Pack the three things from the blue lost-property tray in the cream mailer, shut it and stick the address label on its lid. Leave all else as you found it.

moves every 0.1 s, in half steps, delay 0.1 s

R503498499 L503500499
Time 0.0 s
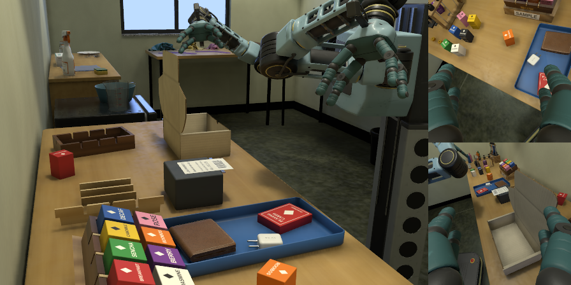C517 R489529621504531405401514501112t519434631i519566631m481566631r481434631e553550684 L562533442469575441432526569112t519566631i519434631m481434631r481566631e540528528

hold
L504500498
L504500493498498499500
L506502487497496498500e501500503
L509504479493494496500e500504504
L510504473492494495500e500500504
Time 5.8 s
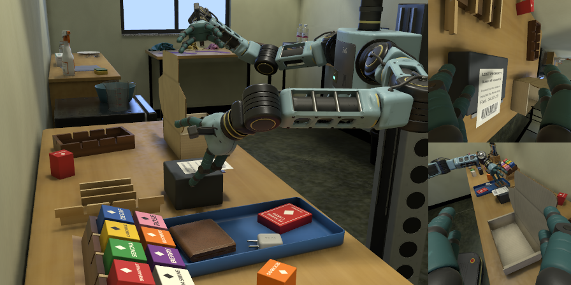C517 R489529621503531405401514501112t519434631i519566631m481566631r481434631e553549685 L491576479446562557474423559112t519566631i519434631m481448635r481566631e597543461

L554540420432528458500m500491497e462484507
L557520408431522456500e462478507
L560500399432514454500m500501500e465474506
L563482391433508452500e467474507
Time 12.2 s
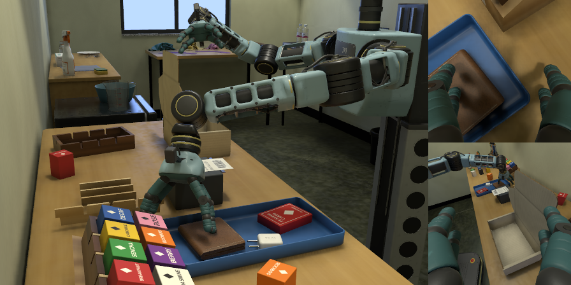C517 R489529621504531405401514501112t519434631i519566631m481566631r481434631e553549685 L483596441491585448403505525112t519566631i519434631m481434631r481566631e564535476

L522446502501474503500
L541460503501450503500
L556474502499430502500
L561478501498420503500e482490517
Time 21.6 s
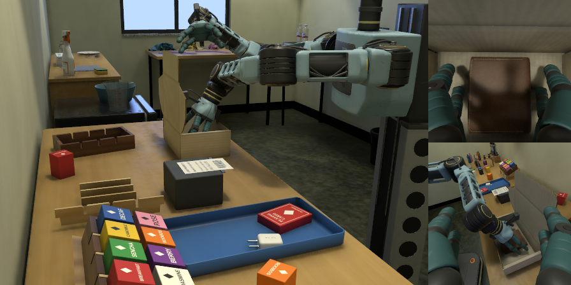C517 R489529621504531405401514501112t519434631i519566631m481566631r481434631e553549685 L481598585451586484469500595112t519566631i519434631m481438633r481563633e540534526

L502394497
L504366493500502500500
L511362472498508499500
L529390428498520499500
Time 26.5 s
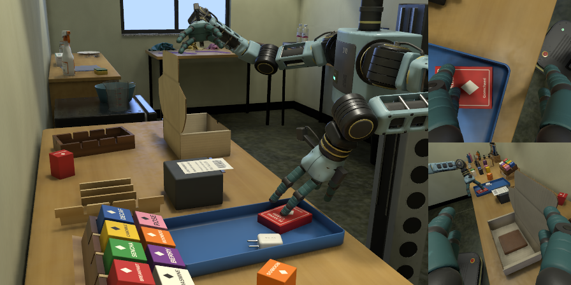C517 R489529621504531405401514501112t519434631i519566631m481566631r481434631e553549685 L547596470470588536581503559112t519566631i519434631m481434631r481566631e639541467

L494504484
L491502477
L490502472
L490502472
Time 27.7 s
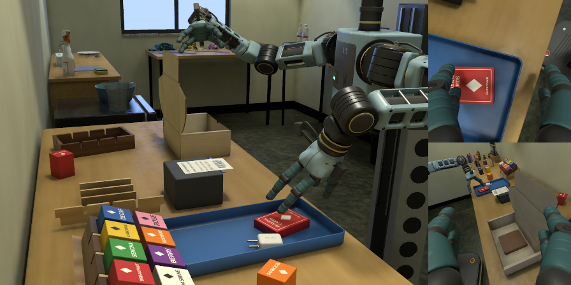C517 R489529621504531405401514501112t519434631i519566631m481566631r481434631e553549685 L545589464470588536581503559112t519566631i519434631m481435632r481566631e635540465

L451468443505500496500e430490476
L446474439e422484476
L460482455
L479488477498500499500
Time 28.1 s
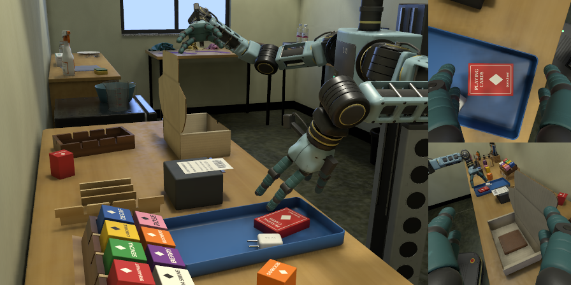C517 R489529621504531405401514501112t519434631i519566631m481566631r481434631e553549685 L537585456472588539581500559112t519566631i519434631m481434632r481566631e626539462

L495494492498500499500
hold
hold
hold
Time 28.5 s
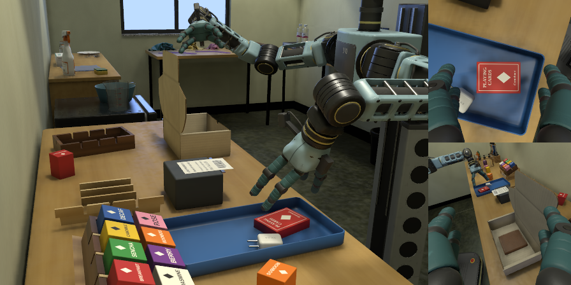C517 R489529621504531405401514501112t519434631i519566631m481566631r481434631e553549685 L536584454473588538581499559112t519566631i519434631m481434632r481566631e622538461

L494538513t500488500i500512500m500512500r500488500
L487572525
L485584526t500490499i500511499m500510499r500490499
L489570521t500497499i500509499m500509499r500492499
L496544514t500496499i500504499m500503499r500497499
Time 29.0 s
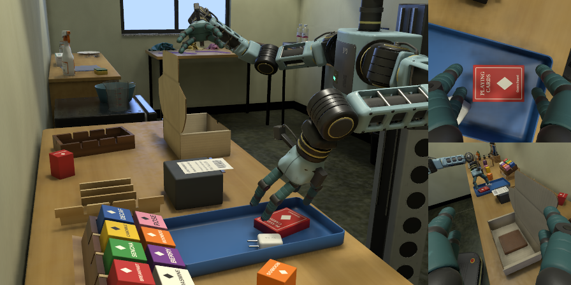C517 R489529621504531405401514501112t519434631i519566631m481566631r481434631e553549685 L534592456473588538581499559093t519554631i519445631m481445632r481555632e621538460

L500524507t500496500i500503500m500504500r500497500
L502510504t500494501i500508501m500509501r500491501
Lt500494501i500511501m500512501r500488501
L502502501t500501500i500499500m500504500r500497500
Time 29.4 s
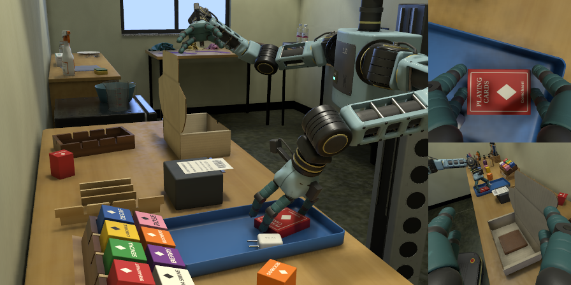C517 R489529621504531405401514501112t519434631i519566631m481566631r481434631e553549685 L533598458473588538581500559082t519549631i519451631m481447631r481552631e620538460

L502502501t500502499i500496499m500504500
L502504501m500505500
L502500501t500501500m500506501r500496501
L502490501i500499500m500506501
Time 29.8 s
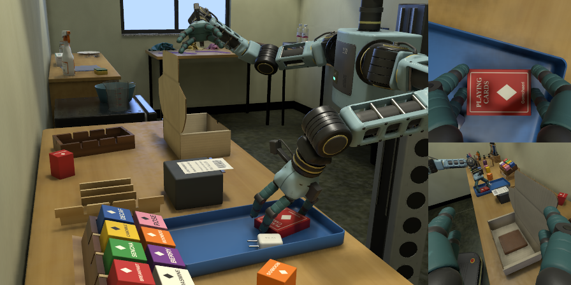C517 R489529621504531405401514501112t519434631i519566631m481566631r481434631e553549685 L533599457473588538581500559081t519549631i519452631m481447630r481552631e620538460

L503470502500498500500m500507501r500495501
L501424503500494500500m500507501
L500380507500488500500m500507501r500493500e512504503
L493354526500480500500m500508501
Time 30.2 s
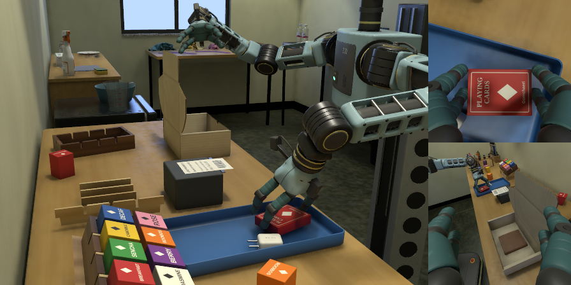C517 R489529620504531405401514501112t519434631i519566631m481566631r481434631e553549685 L533595457473588538580499560083t519550631i519451631m481448631r481553631e621538460

L484356551500472500500r500492501
L468390591500464500500r500492501
L454430623500458500500m500509501r500491501
L444464647502456501500r500490501
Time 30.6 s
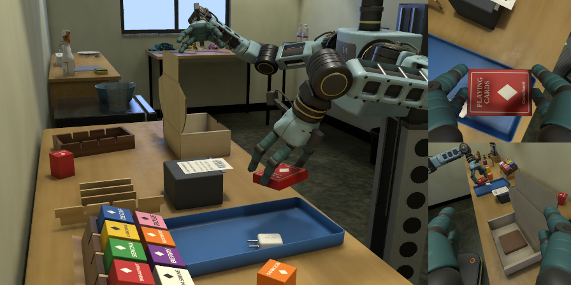C517 R489529621504531405401514501112t519434631i519566631m481566631r481434631e553549685 L530573464468589533571500570083t519550631i519451631m481448631r481552631e622538461

L442484657502456501500m500510501
L441494662502458501500r500489501
L440498664502458501500
L440498664501458503500m500511501r500488501
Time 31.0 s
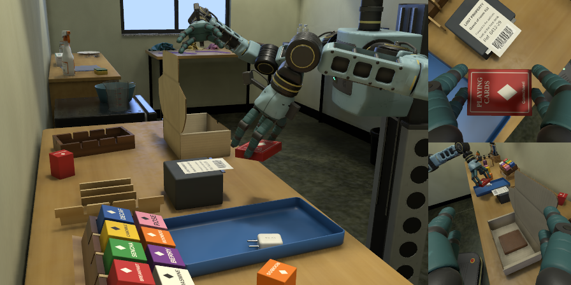C517 R489529621504531405401514501112t519434631i519566631m481566631r481434631e553549685 L521569487461589524552500586083t519550631i519451631m481448631r481552631e616535460

L439498665501456503500
L439498665501456503500m500512501r500487501e347468528
L439500665503456502500
L440500664501458503500
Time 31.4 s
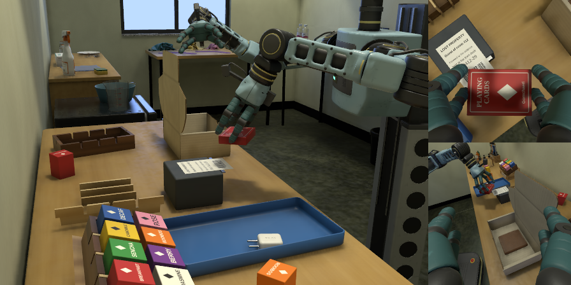C517 R489529621504531405401514501112t519434631i519566631m481566631r481434631e553549685 L510569513456589513529500596083t519550631i519451631m481448631r481552631e595532461

L440502664501458503500m500513501r500486501
L440502664501458503500
L438502662501456503500m500514501r500485501
L438504662502456501500
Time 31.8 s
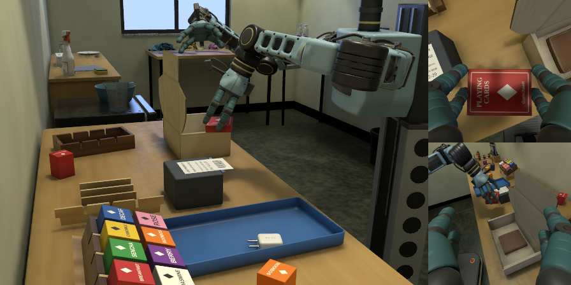C517 R489529621504531405401514501112t519434631i519566631m481566631r481434631e553549685 L498569542454589501502500600083t519550631i519451631m481448631r481552631e562524479

L441504659499458502500
L444510654499464502500m500515501r500484501e410490670
L447514645499468502500e433496666
L452520633501474503500m500516501e453506658
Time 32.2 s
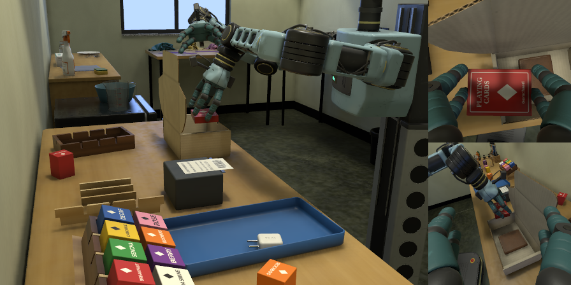C517 R489529621504531405401514501112t519434631i519566631m481566631r481434631e553549685 L489570564455589491482500598083t519550631i519451631m481448631r481551631e547522499

L458522618501480503500r500483501e470512647
L471518581
Lm500517501
L496502514r500482501
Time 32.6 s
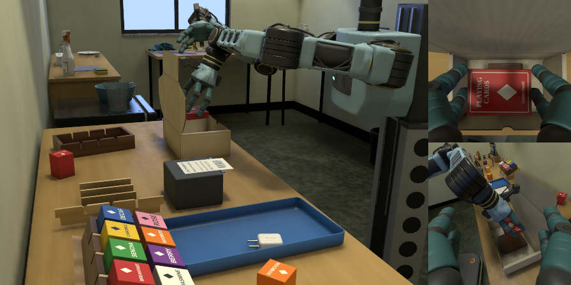C517 R489529621504531405401514501112t519434631i519566631m481566631r481434631e553549685 L482573583456589485469501595083t519550631i519451631m481448631r481551631e541523523

L500500500502500501500m500518501
hold
Lr500481501
Lm500519501
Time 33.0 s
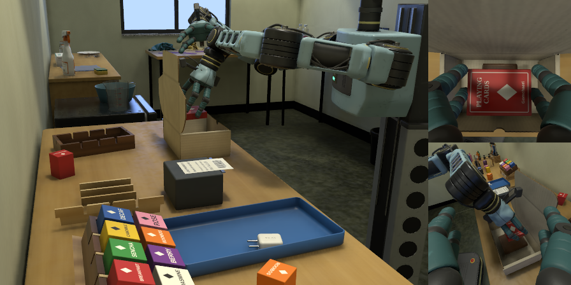C517 R489529621504531405401514501112t519434631i519566631m481566631r481434631e553549685 L481574585456588485468500595083t519550631i519451631m481448631r481551631e541523525

L501518498
L501552498m500520501r500480501
L501588498
L501606498
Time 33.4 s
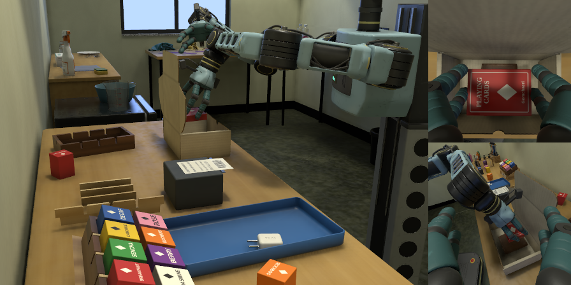C517 R489529621504531405401514501112t519434631i519566631m481566631r481434631e553549685 L481578585456589485468500595083t519550631i519451631m481449631r481551631e540526525

L504598498m500521501r500480500
L504570498r500479500
L506540499m500522501
Lm500522500
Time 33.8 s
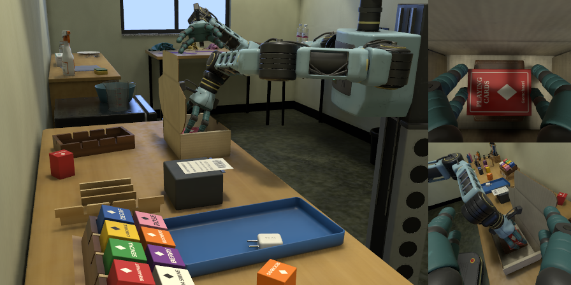C517 R489529621504531405401514501112t519434631i519566631m481566631r481434631e553549685 L481593585456588485468500595083t519550631i519451631m481449631r481551631e540533526

L503506499r500478500
Lm500523500
hold
hold
Lt500513500i500487500m500510504r500491504
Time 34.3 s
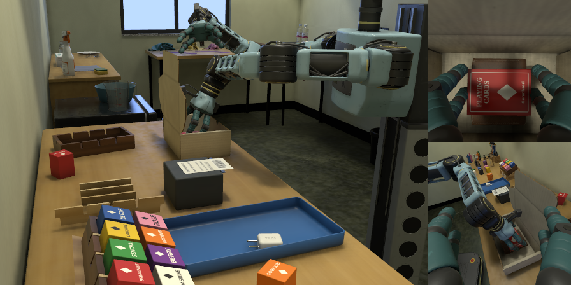C517 R489529621504531405401514501112t519434631i519566631m481566631r481434631e553549685 L481594585456588485468500595083t519550631i519451631m481449631r481551631e540533526

Li500483500m500503505r500498505
Lt500513500m500501506r500500505
Lm500499504r500502503
Lt500503500m500497501r500504501
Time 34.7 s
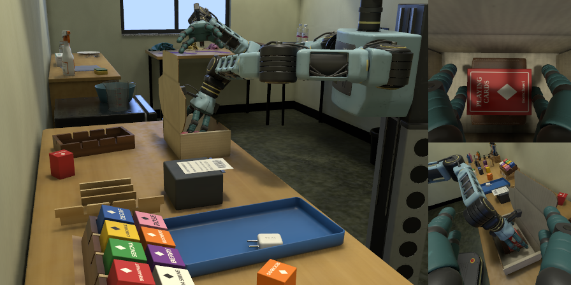C517 R489529621504531405401514501112t519434631i519566631m481566631r481434631e553549685 L481595585456589485468500595112t519564631i519435631m481446635r481554635e540533526

Lm500496499r500505499
L502490497m500495498r500507498
L502476497m500493497r500508496
L502450497m500493496r500507496
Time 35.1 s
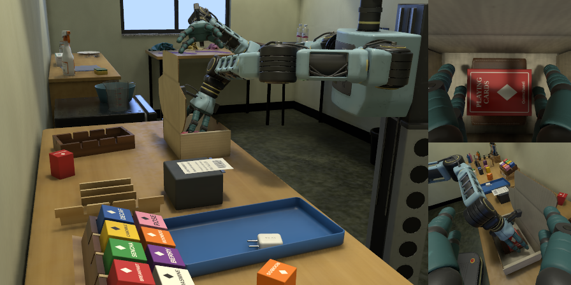C517 R489529621504531405401514501112t519434631i519566631m481566631r481434631e553549685 L481594585456588485469500595112t519566631i519434631m481440634r481561634e540533526

L501422498m500494497
L504394493
L510374480
L521384449500502500500
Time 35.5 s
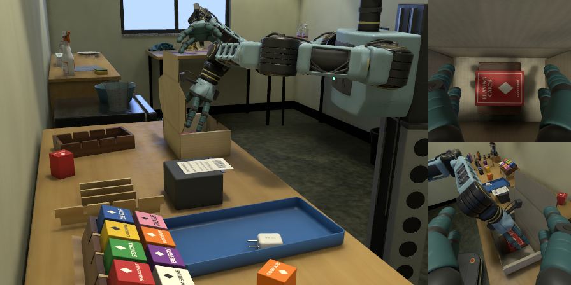C517 R489529621504531405401514501112t519434631i519566631m481566631r481434631e553549685 L481582585456588485469500595112t519566631i519434631m481435632r481565631e540528525

L536418407500504500500
L549458372500506500500
L557484351500508500500
L562496345500508500500
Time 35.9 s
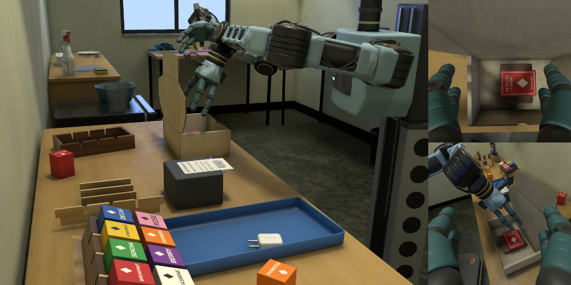C517 R489529621504531405401514501112t519434631i519566631m481566631r481434631e553549685 L486569571455588487471499596112t519566631i519434631m481434631r481566631e543521512

L563500343497508501500
L563502343498508499500
L562502345498508499500
L560504344498506499500
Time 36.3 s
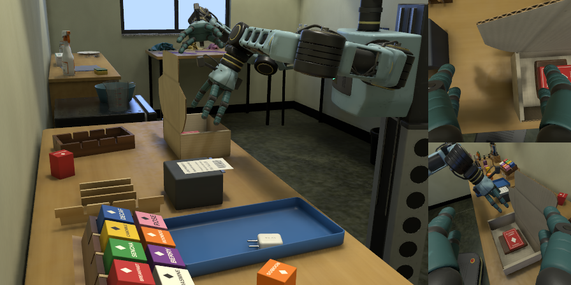C517 R489529621504531405401514501112t519434631i519566631m481566631r481434631e553549685 L497568543453588490477499597112t519566631i519434631m481434631r481566631e560523481

L557504341498506499500e634522391
L554504342498506499500
L551504343498508499500
L549506342500508500500
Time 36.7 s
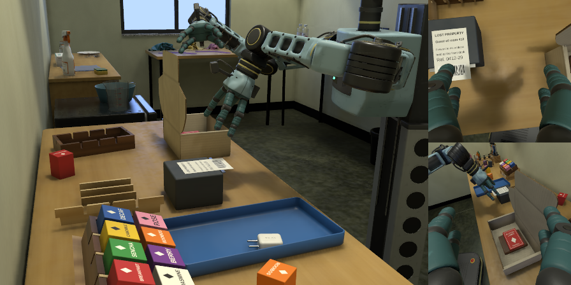C517 R489529621504531405401514501112t519434631i519566631m481566631r481434631e553549685 L505569521452587491480499598112t519566631i519434631m481434631r481566631e576526468

L546506339500508500500
L543506340498508499500
L542506342497508501500
L541506341497508501500
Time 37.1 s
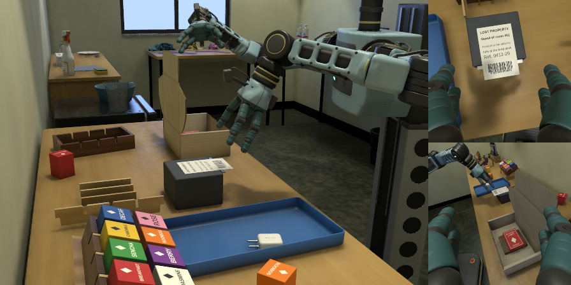C517 R489529621504531405401514501112t519434631i519566631m481566631r481434631e553549685 L512570495452587494485499599112t519566631i519434631m481434631r481566631e601532460

L541506341499506502500
L541508343499506502500e582524510
L541514348499506502500e565524511
L538526360497506501500e548520510
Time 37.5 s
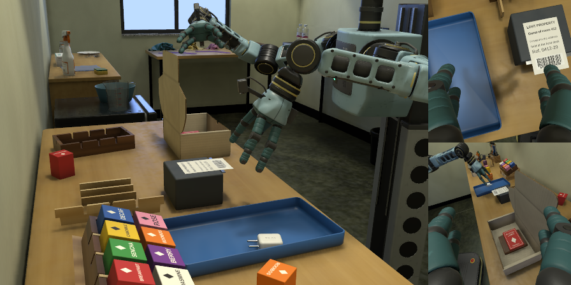C517 R489529621504531405401514501112t519434631i519566631m481566631r481434631e553549685 L518571470451587496490499599112t519566631i519434631m481434631r481566631e618536460

L534540372497506501500e535514508
L530552386e525510506
L527562399
L521556423
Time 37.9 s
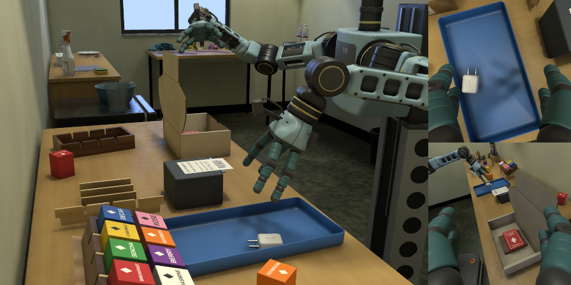C517 R489529621504531405401514501112t519434631i519566631m481566631r481434631e553549685 L523578449450587497493499600112t519566631i519434631m481434631r481566631e625539462

L514538452
hold
hold
hold
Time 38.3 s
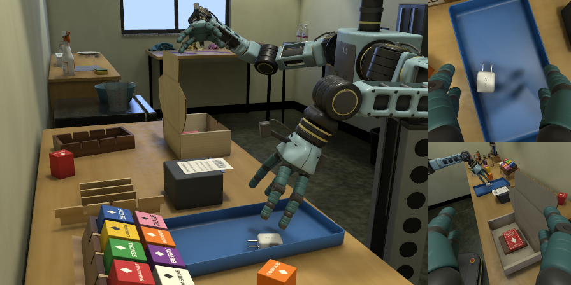C517 R489529621504531405401514501112t519434631i519566631m481566631r481434631e553549685 L525584440451587497493500600112t519566631i519434631m481434631r481566631e627540462

L502498504500500500500
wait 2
L513502475502476501500
L524504449502452501500
L535508427502432501500
